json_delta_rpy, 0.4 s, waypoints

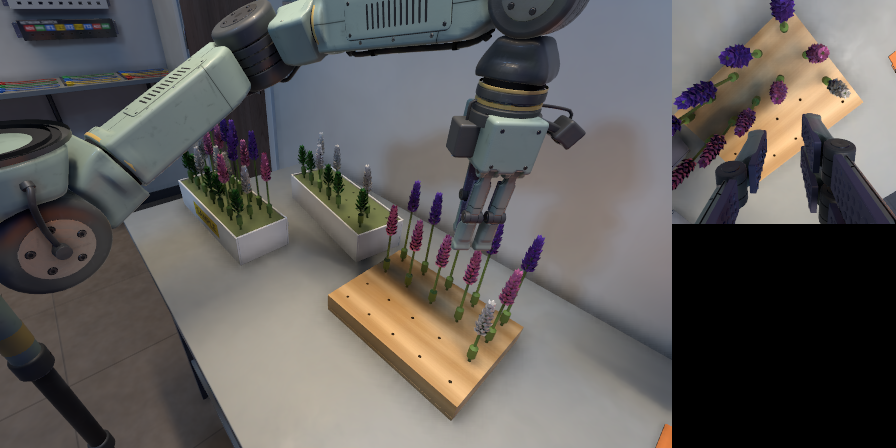R 647 -276 220, 0 1 -100, -61 -79 0, 26. Base. Camera 297 -447 461, 51 64 -56, 79 -61 2

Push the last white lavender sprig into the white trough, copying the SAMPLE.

{"arm": {"position": {"x": -18.5, "y": -64.8, "z": -19.2}, "rotation": {"roll": -0.4, "pitch": -0.1, "yaw": -1.3}}}
